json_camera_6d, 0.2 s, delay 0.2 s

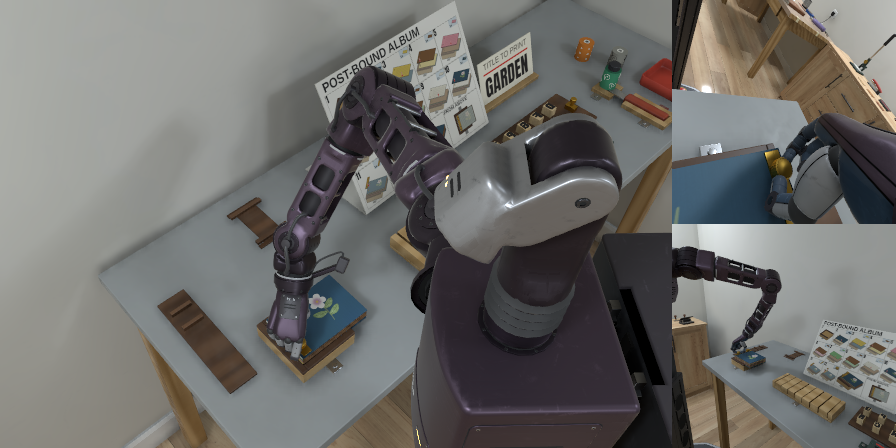R -65 211 1177, 1 64 77, -16 76 -63, 7, tips 14 25 90, 15 52 92, 6 37 54, -8 34 49, -18 33 44. Base. Camera 1895, 0 -64 -77
{"arm": {"position": [-0.065, 0.211, 1.177], "rotation": [0.988, 0.115, -0.105, -0.155, 0.759, -0.633], "gripper": 0.007, "thumb": [0.014, 0.025, 0.090], "index": [0.015, 0.052, 0.092], "middle": [0.006, 0.037, 0.054], "ring": [-0.008, 0.034, 0.049], "little": [-0.018, 0.033, 0.044]}, "base": [0.000, 0.000, 0.000]}

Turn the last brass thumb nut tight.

{"arm": {"position": [-0.064, 0.211, 1.178], "rotation": [0.638, 0.590, -0.496, -0.770, 0.489, -0.410], "gripper": 0.000, "thumb": [0.015, 0.030, 0.088], "index": [0.016, 0.046, 0.089], "middle": [0.006, 0.038, 0.053], "ring": [-0.008, 0.035, 0.047], "little": [-0.018, 0.034, 0.044]}, "base": [0.000, 0.000, 0.000]}
